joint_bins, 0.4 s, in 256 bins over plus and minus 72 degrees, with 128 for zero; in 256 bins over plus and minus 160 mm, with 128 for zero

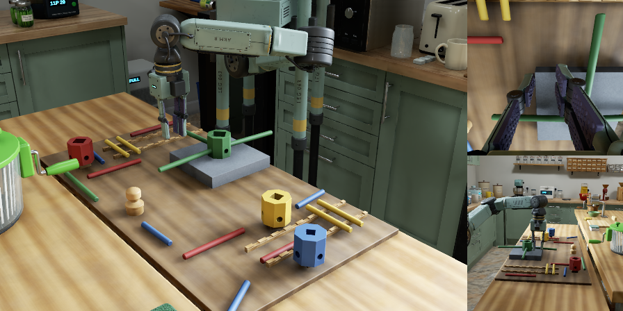R joints -55 106 74 115 69 97 56, 640 -38 98, 0 1 -100, -88 48 1, 28. Torso joints 602. Base. Camera 1746 595 621, -83 -35 -43, -39 92 -1

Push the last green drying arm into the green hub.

155 128 140 93 135 128 138 59 128 128 128 128
